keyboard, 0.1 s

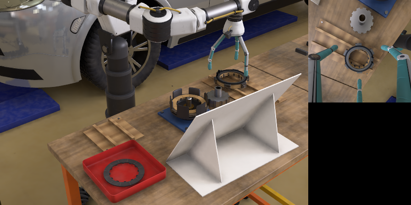R 294 804 1565, -1 100 0, -58 -1 81, 159, tips 0 -86 199, 74 43 200, -74 43 200. Base. Camera 906, -1 53 85, 100 3 0

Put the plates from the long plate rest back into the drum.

> d1 f5 w1
